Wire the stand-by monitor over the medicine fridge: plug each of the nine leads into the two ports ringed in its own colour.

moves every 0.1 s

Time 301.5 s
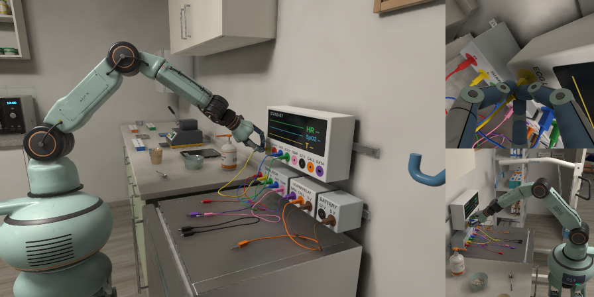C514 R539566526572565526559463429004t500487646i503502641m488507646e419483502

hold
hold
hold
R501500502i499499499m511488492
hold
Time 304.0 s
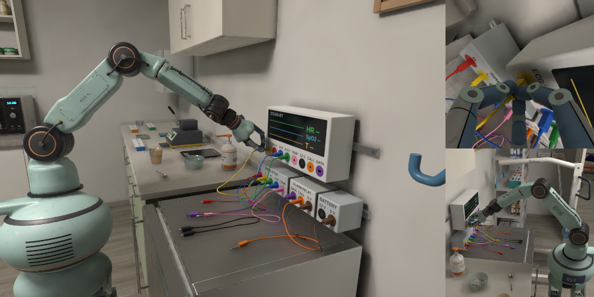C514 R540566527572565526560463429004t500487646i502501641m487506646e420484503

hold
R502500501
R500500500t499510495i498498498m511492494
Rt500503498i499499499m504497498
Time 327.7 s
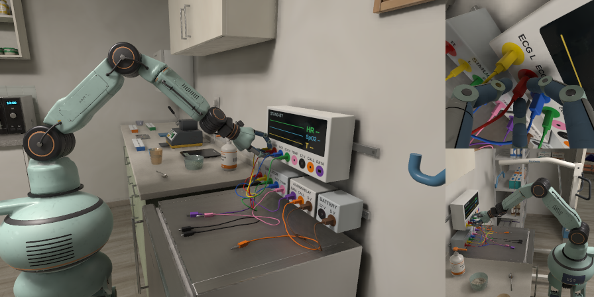C514 R542568516581550530553458426022t500481647i516509646m483510646e422485497

R493506496505498485500
R492507495505498484500
R495504496503499490500
R499501498501499496500
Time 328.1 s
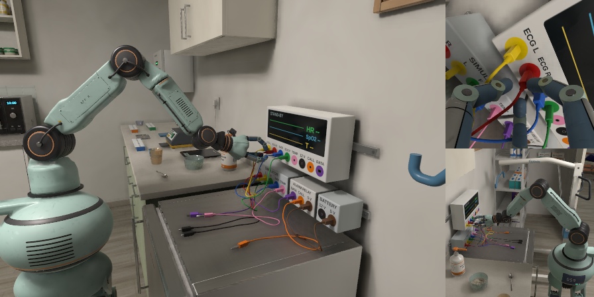C514 R539570514588532534546453425022t500481647i516509646m483510646e424487496

R500500500
Rt500505500i496498500m504498500
hold
Rt500505500i496498500
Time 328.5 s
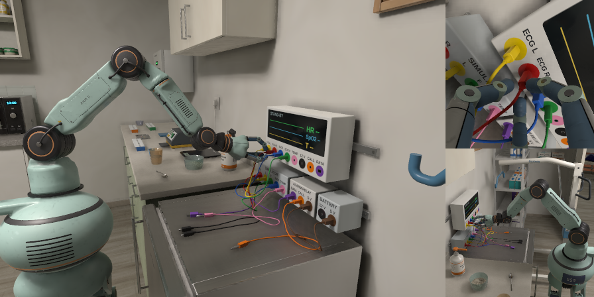C514 R539570514589531535546453425019t500483647i515509647m485509646e425487496

Rt500505500i496498500m504498500
Rt500504500i496498500m504498500
Ri496498500m504498500
Rt500503499i497498499m502498499
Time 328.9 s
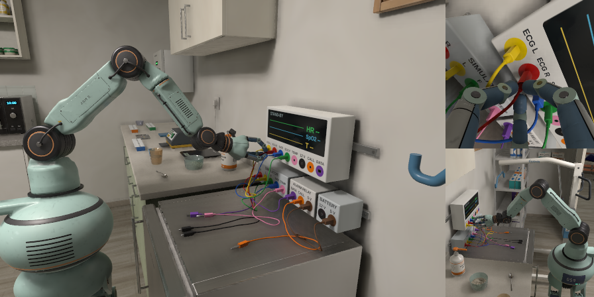C514 R539570514589531535546453425008t500489647i510506647m490506646e425487496

Rt500507497i492495496m507495496
Rt500509496i490494494m509494495
Rt500506497i493495496m506497497
R500500500t500506497i492495495m506496496
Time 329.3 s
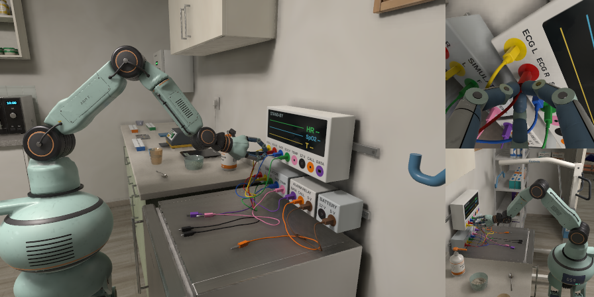C514 R539570514589531535546453425004t500491646i509506646m492505645e425487496

R501498500t500507497i491494495m507496496
R502495501
R503496502t500506497i492495495m506496496
R505499502
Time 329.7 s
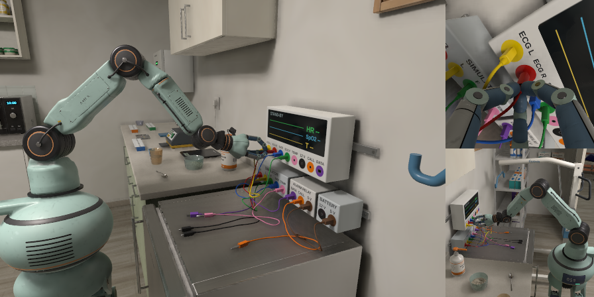C514 R539568514589531535546453425003t500492646i508505646m492505645e424487496

R507500503
R509501503t500508496i491494495m508495496
R509502504t500510494i487492492m512493493
R510501504t500513493i484490490m515491491
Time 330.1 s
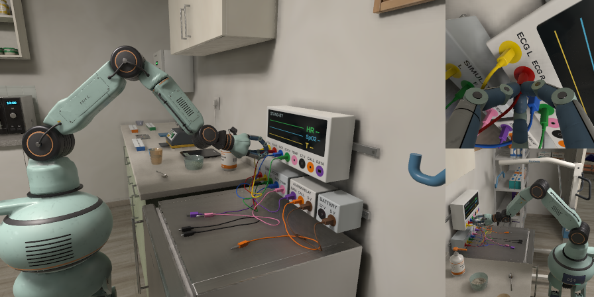C514 R541568515589531535546453425002t500492646i508505646m492505644e425488496

Ri484490489
Rt500514493i483490489
Rm516490490
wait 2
R504501502
R501500500m515491491
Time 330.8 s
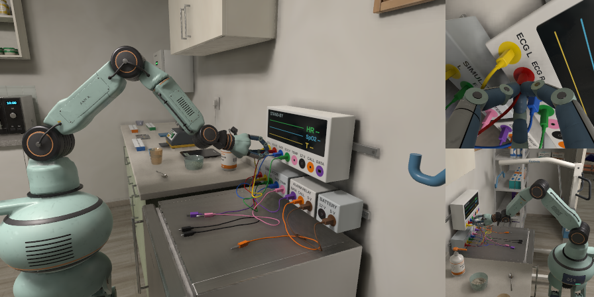C514 R541568515589531535546453425002t500492646i508505646m492505644e425487496

R501500500t500507495i489494492m510494494
Rt500496499i501500498m498500499
Rt500488501i509505501m491505502
R501500501t500487501i511506501m489506502
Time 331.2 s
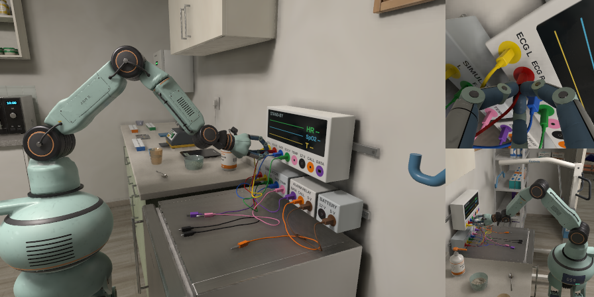C514 R541568515589531535546453425004t500490645i509505645m491505644e425487496

Ri510506502m489507502
Rt500496500i505503501m495503501
hold
R499498499
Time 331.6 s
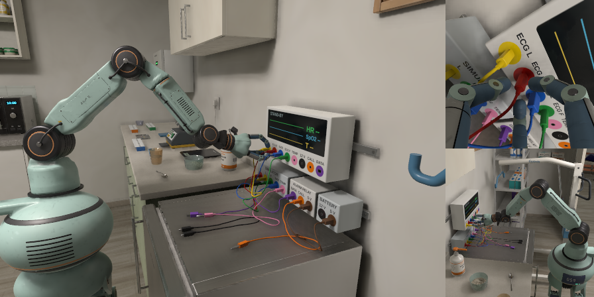C514 R541568515589531535546453425027t500479646i519510647m481511646e425487496

R496492498
R492484497499500501500m501500500
R482480493495499503500
R473482489490496506500
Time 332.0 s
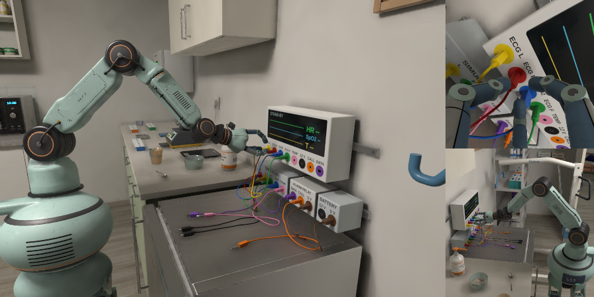C514 R537562513588534534547451427027t500478646i519510647m482511646e419482495

R472491487483492509500
R476500486476489510500
R482506488476488509500
R487508490478488508500
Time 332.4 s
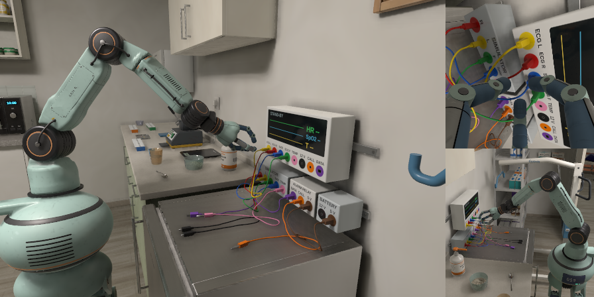C514 R525561508577554533563440452027t500478646i519510647m482511646e410474493

R489508491481487507500
R489508491482486507500
R490509491482486507500
R491510492483486506500
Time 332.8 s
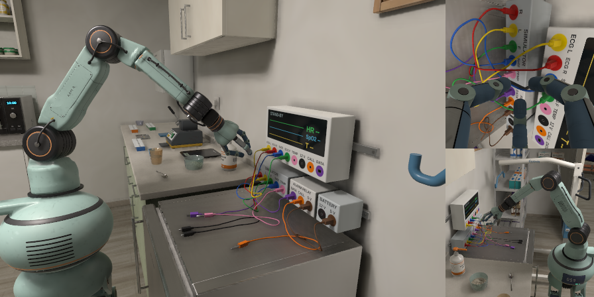C514 R521565504566568531575437479027t500478646i519510647m482511646e409473492

R491510492484485506500
R490510492485484507500
R489512490483480509500
R487515488481475511500
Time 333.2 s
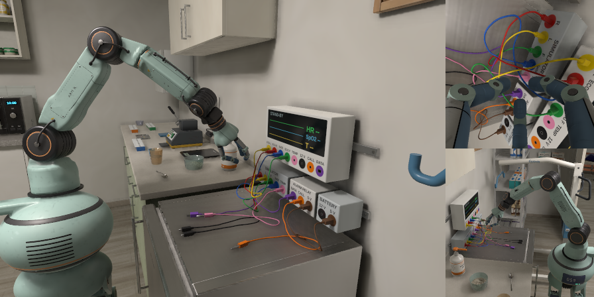C514 R517569501552581527581443513027t500478646i519510647m482511646e411474491

R486515487481472512500
R486516487482470513500
R486516487485469514500
R485516487487469515500
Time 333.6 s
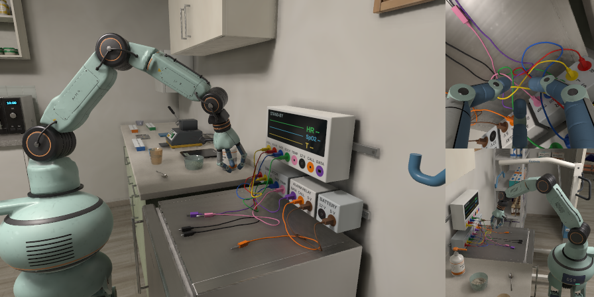C514 R510576495525595520573467560027t500478646i519511647m482511646e418480489

R486516487490469515500
R486517488493468516500
R487516488495470516500
R487515489497472515500
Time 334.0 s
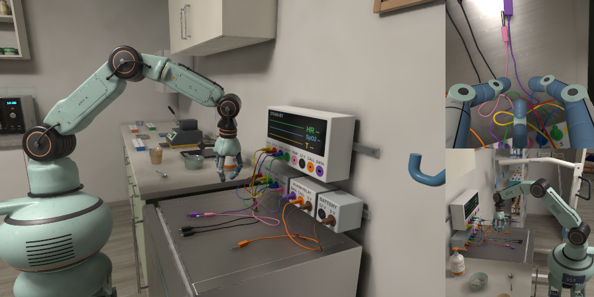C514 R502584489491599511536493593027t500478646i519511647m482511646e428489488

R489513491499477513500
R491511493500481511500
R490513491502478514500
R488517489504474517500
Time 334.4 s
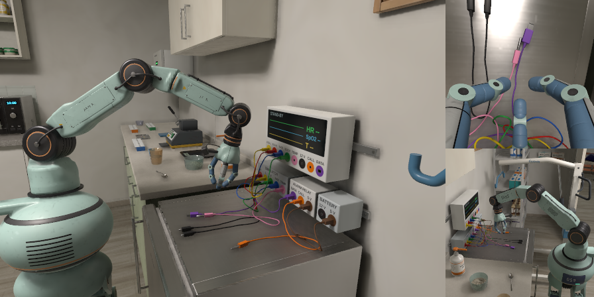C514 R497589485469595505503496600027t500478646i519511647m482511646e435500487

R487521488506472519500
R487523489508472520500
R489527491509475519500
R492529494509480517500
